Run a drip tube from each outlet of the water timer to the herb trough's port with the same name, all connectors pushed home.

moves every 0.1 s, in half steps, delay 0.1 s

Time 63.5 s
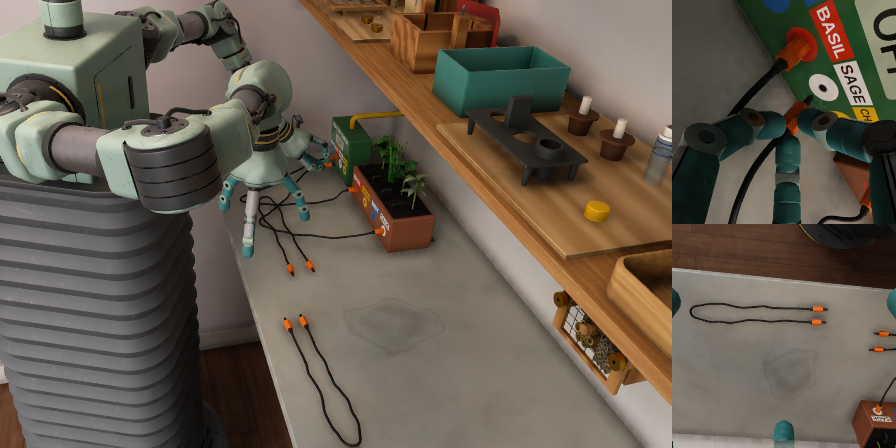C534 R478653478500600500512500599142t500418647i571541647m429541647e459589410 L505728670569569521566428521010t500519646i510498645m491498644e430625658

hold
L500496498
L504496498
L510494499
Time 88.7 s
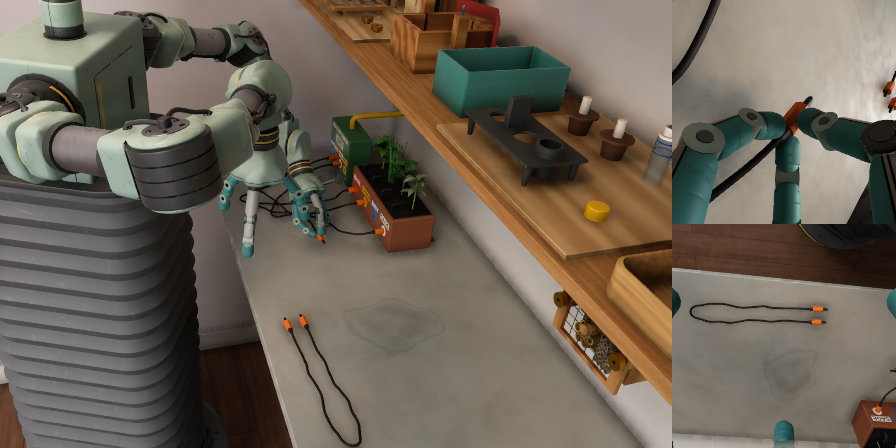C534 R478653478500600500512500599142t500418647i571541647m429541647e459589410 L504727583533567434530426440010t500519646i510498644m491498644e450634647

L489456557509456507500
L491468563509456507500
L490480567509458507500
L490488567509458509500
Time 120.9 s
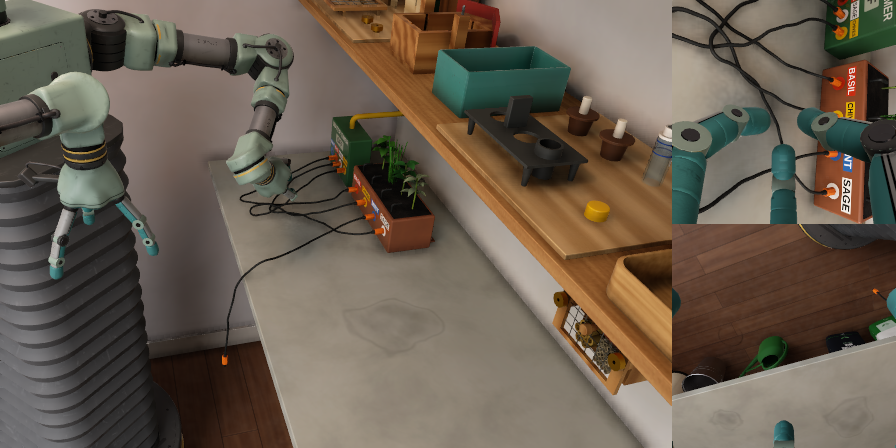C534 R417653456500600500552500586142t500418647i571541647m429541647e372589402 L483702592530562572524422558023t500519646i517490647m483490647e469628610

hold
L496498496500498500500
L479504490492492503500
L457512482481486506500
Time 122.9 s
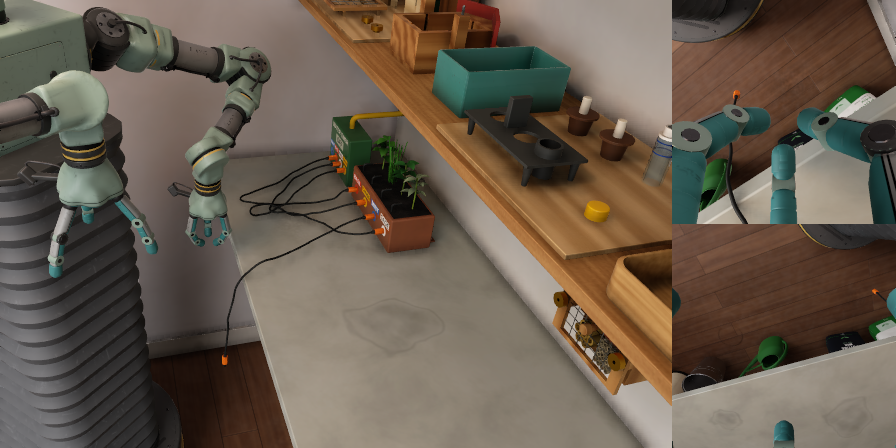C534 R417653456500600500552500586142t500418647i571541647m429541647e372589402 L438730568496600508478491597023t500519646i517490647m483490647e455643626

L486582471465472489500
L492584473467472489500
L496586476467472487500
L500586478467472485500
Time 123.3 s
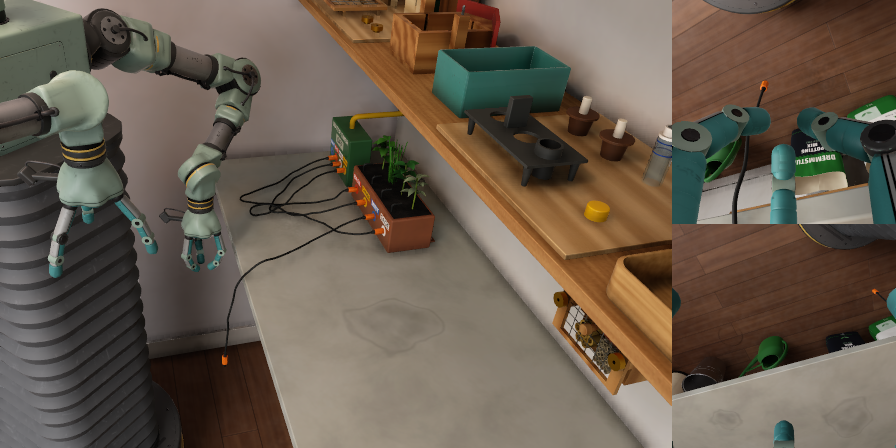C534 R417653456500600500552500586142t500418647i571541647m429541647e372589402 L435745562502599487461512591023t500519646i517490647m483490647e448651629

L503586482467472483500
L505586484469470483500
L507588487469470481500
L509588487470470479500
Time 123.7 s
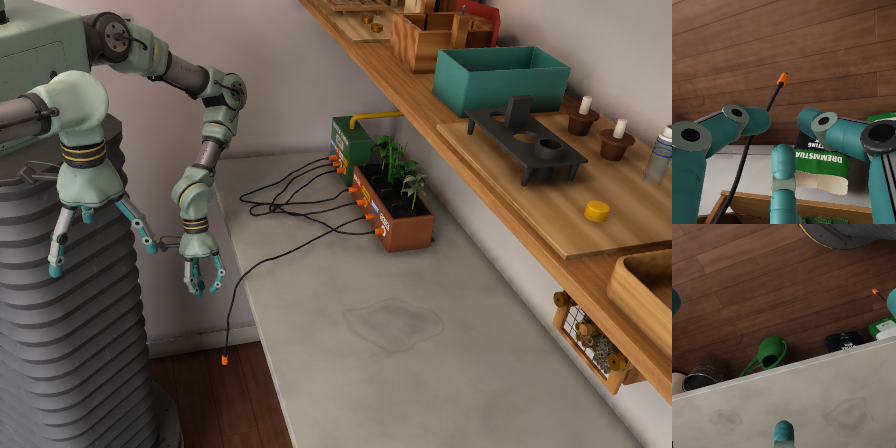C534 R417653456500600500552500586142t500418647i571541647m429541647e372589402 L437763558516593468446536577023t500519646i517490647m483490647e436665630

L509588489472472478500
L509586489474472478500
L509576491478474480500e400576474
L507562493483478483500
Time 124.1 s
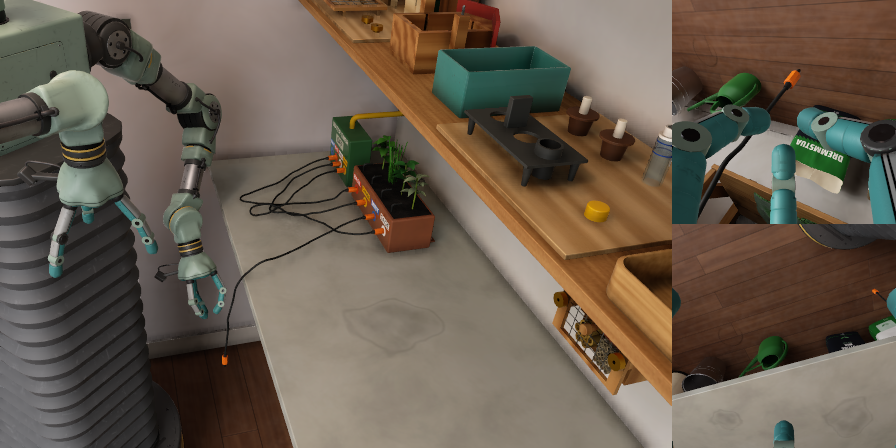C534 R417653457500600500552500586142t500418647i571541647m429541647e372589402 L439777555531585457441552561023t500519646i517490647m483490647e422675628

L504536496
L500514498497494494500
hold
hold
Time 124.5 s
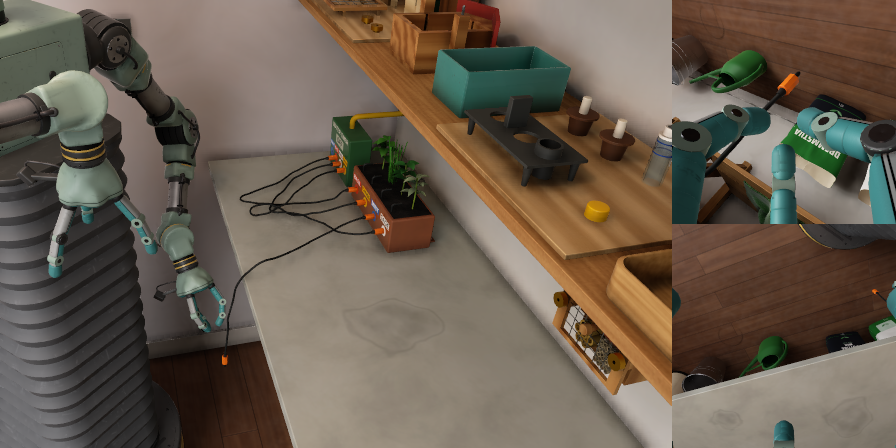C534 R417653456500600500552500586142t500418647i571541647m429541647e372589402 L440785554542579455439561551023t500519646i517490647m483490647e411684625

L500498500
L500500498
L505512490
L513526483
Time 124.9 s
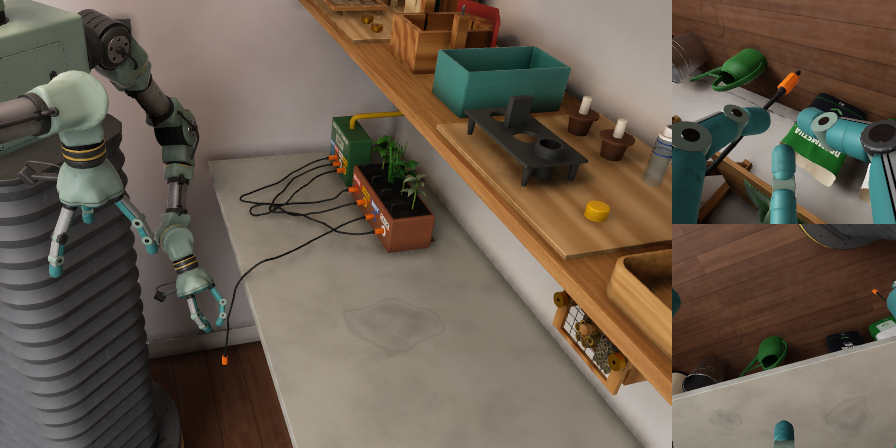C534 R417653456500600500552500586142t500418647i571541647m429541647e372589402 L440786554542579455440561551023t500519646i517490647m483490647e410684624

L522542472
L531552468498500500500
L529554466
L527550470
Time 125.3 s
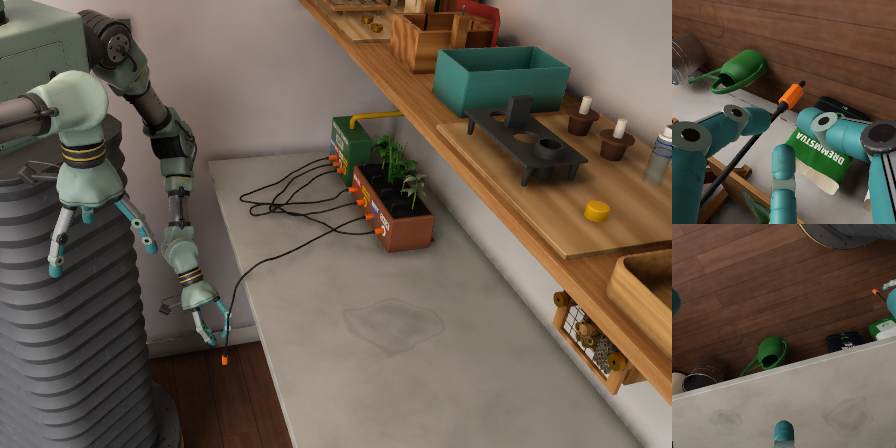C534 R417653456500600500552500586142t500418647i571541647m429541647e372589402 L445793549542578454440562550023t500519646i517490647m483490647e409689617

L520540476
R496496502 L515528483
L507516491
hold
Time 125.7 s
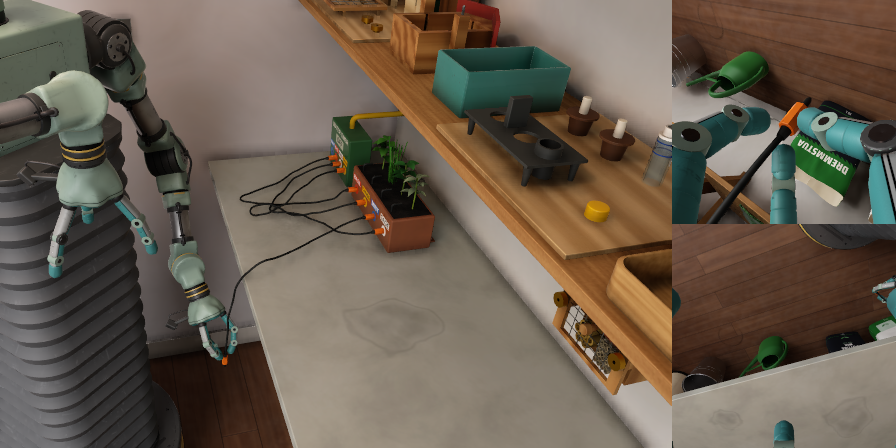C534 R417653456500600500552500586142t500418647i571541647m429541647e372589402 L448800545542578454440562550023t500519646i517490647m483490647e407694607

L500500500
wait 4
L500498502
hold
hold
L498498502
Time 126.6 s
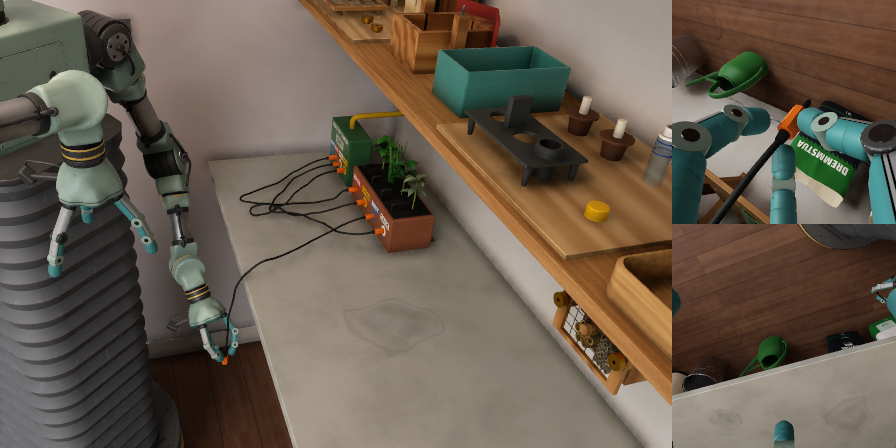C534 R417652456500600500552500586142t500418647i571541647m429541647e372589402 L449801545542578454440562550023t500519646i517490647m483490647e407695605

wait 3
L500500502
L500502502
L500502502
hold
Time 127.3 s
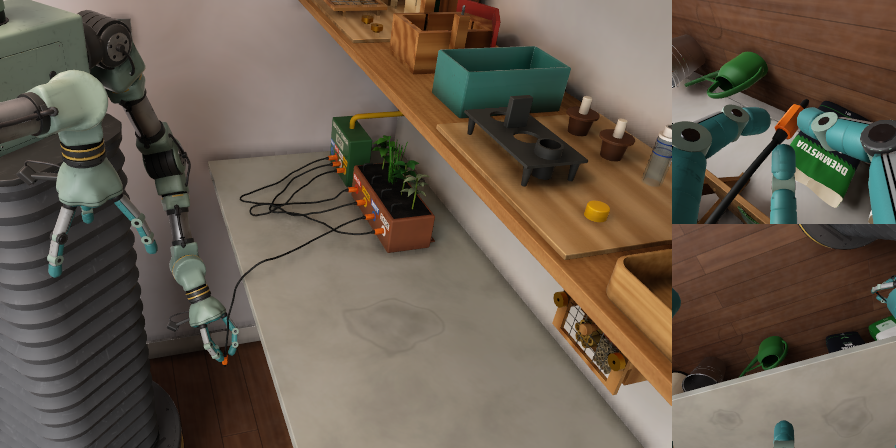C534 R417652456500600500552500586142t500418647i571541647m429541647e372589402 L449801545542578454439562550023t500519646i517490647m483490647e406695605

hold
hold
Li484510494m516510494
Li482511491m518511491
Li483510491m517510491
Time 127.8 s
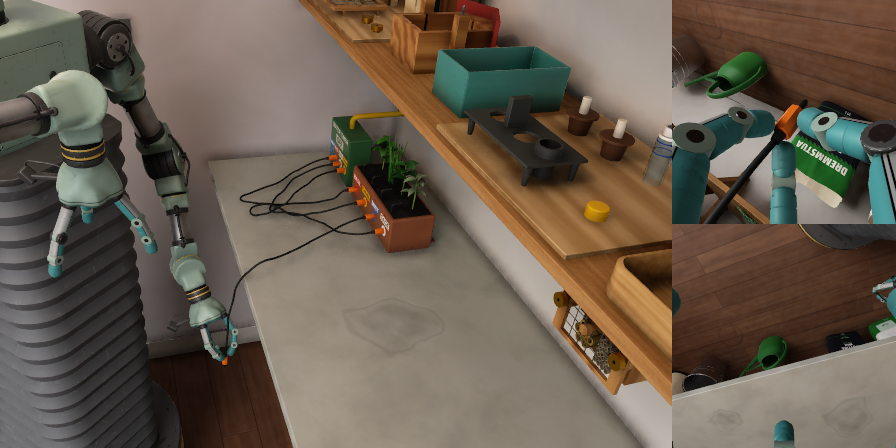C534 R417652456500600500552500586142t500418647i571541647m429541647e372589402 L449802545542578454440562550013t500519646i510494645m489494645e406695605

Li480509487m519509487
Li479507486m520507487
Li480505487
Lt500497499m520503488
